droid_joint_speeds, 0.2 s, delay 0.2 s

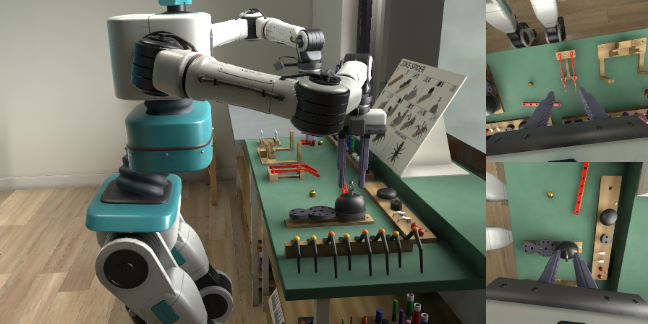R joints 78 31 -81 100 -100 95 -17, 455 -116 101, 0 0 -100, 99 -11 0, 34. L joints 101 47 -102 115 -85 84 -113, 410 192 138, 0 0 -100, -2 100 0, 64. Torso joints 327. Base. Camera 161 -1146 497, 4 95 -31, 100 -5 -2

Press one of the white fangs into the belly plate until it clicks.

[0.13, -0.04, 0.07, -0.09, 0.13, 0.13, -0.26, 0.74, 0.00, 0.00, 0.00, -0.01, 0.00, 0.00, 0.00, 0.50, -0.001, 0.000, 0.000, 0.00]
